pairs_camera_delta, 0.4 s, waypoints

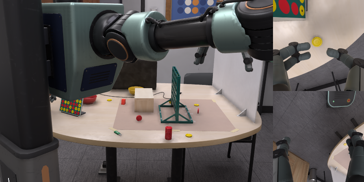R 238 -79 773, 0 96 28, -72 -20 66, 126, tips 0 -75 146, 12 74 147, -12 74 147. L -516 70 1610, -1 96 28, -53 23 -82, 32, tips 0 25 130, 12 -24 130, -12 -24 131. Base. Camera 570, 0 -96 -28

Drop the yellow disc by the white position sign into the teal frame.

R: position x=+0 y=+0 z=+0 rotation rx=+0.1 ry=+0.0 rz=+0.0 | L: position x=+4 y=+48 z=+18 rotation rx=-0.3 ry=+0.4 rz=-0.6 grip=-1 thumb thumb_x=+0 thumb_y=+0 thumb_z=+0 index index_x=+0 index_y=+1 index_z=+0 middle middle_x=+0 middle_y=+0 middle_z=+0 | base forward=+0 left=+0 turn_left=+0.0
